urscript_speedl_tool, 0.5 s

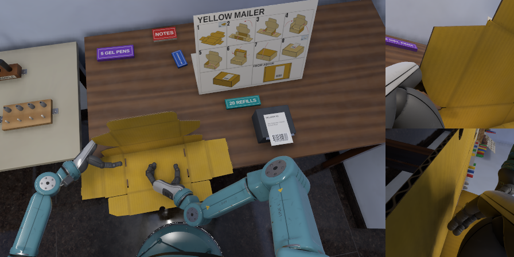R -89 946 191, -4 51 86, -100 -8 0, 59, tips 9 10 124, 16 84 125, 4 84 125. L -236 868 225, 91 41 5, 5 1 -100, 56, tips 15 -11 124, 21 -83 126, 4 -82 125. Base. Camera 1736, 1 94 34, 100 -1 0

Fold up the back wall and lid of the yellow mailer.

speedl(in_tool([0.000, 0.000, 0.000, 0.00, 0.00, 0.00]), a=5) # right
rq_move(94) # right
set_thumb([0.001, -0.009, 0.000]) # right
set_index([0.001, 0.006, 0.000]) # right
set_middle([-0.001, 0.002, 0.000]) # right
speedl(in_tool([-0.043, 0.089, 0.046, 0.31, -0.04, 0.22]), a=5) # left
rq_move(112) # left
set_thumb([0.000, 0.000, 0.000]) # left
set_index([0.001, 0.000, -0.001]) # left
set_middle([0.000, 0.000, 0.000]) # left
set_base([0.000, 0.000, 0.000])
